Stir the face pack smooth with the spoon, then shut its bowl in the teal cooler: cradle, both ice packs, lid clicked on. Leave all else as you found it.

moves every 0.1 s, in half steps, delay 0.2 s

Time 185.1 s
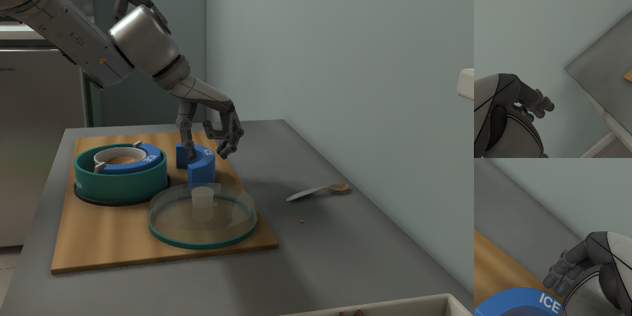C522 R484577451500600500595500532040t514522634i526578636m506578636r489543571e420493368 L434542557500600500401500490104t509510633i525388635m506387635r489387631e336518600

Rt501505500i500494500m500496500
Rt501507500i500492499m500494500
Ri500492499
Rt501505500i500493500m500494500
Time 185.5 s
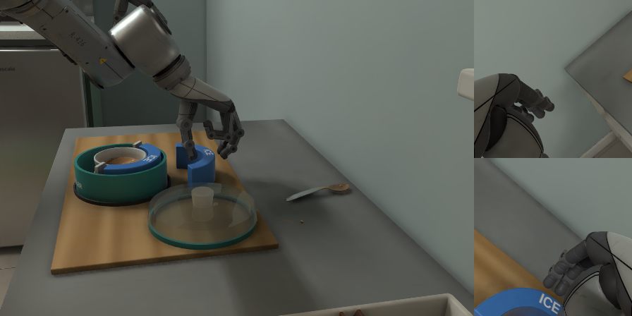C522 R484577451500600500595500532035t514525634i526575636m506577636r489543571e420493368 L434542557500600500401500490104t509510633i525388635m506387635r489387631e336518600

Rt501505500i500495500m500494500
Ri500495500m500494500
Rt501504500i500498500m500494500
Rt500500499m500494500
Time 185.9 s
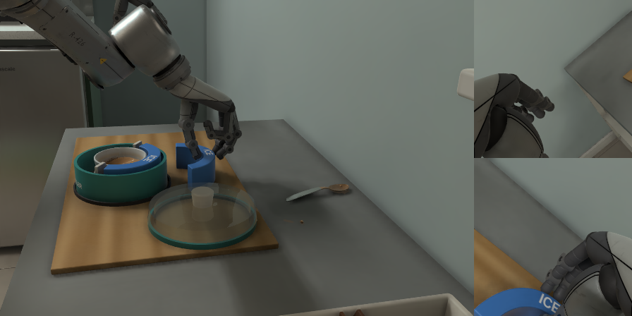C522 R484576451500600500595500532020t515532634i526567636m506569636r489543571e420493368 L434542557500600500401500490104t509510633i525388635m506387635r489387631e336518600

Rt500504499i499497499m500498499
Rt501511497i499494498m500496497r500500498
Rt502518495i499492497m500494496r500500497
Rt502519494i499491497m500493496r500500497
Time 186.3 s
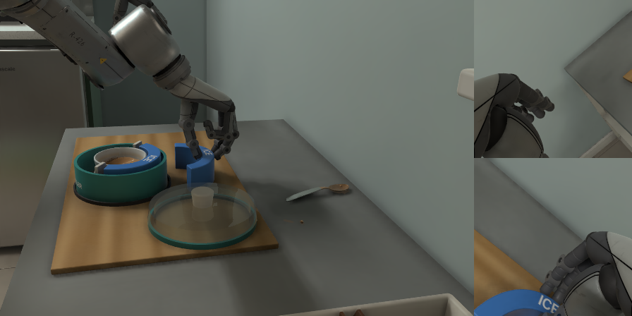C522 R484576451500600500595500532018t515531634i526566636m506566636r489543571e420493368 L434542557500600500401500490104t509510633i525388635m506387635r489387631e336518600

R497490497t502518495r500500497
R497478497t501517495m500492497r500500497
R499456499t501517495r500500497
R499432499t501517495r500501497
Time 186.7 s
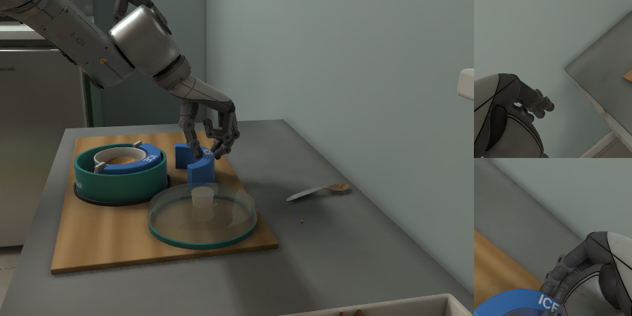C522 R484576451500600500595500532016t516533634i526565635m507566635r489543567e419492368 L434542557500600500401500490104t509510633i525388635m506387635r489387631e336518600

R494422497500496500500t502517495m499492497r500501497e476460503
R490428496500490500500t502517495r500501497
R484448497500482500500t502517495r500501497
R480472495500472500500t502517495
